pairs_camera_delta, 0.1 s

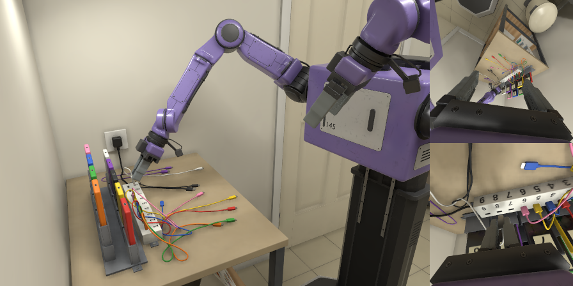R -258 106 1031, -51 86 5, 42 30 -85, 15. L 219 -61 631, -36 69 63, -65 30 -70, 94. Base. Camera 1343, -3 -93 -37

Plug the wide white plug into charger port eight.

R: position x=-12 y=+13 z=+0 rotation rx=-1.3 ry=-2.0 rz=+5.1 grip=-14 | L: position x=+0 y=+1 z=-1 rotation rx=+0.1 ry=+0.0 rz=+0.0 | base forward=+0 left=+0 turn_left=+0.0
